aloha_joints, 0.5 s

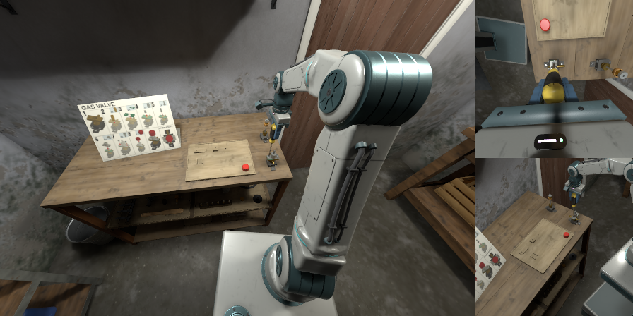R joints 5 20 10 99 -4 62 -96, 547 27 224, 0 -1 -100, 97 23 0, 33. Torso joints 524. Camera -1 156 691, 64 4 -77, 7 -100 0
[0.083, 0.345, 0.176, 1.726, -0.074, 1.078, -1.682, 0.30, 0.524]

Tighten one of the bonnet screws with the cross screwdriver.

[-0.089, 0.343, -0.035, 1.738, 0.009, 1.066, -0.504, 0.21, 0.524]
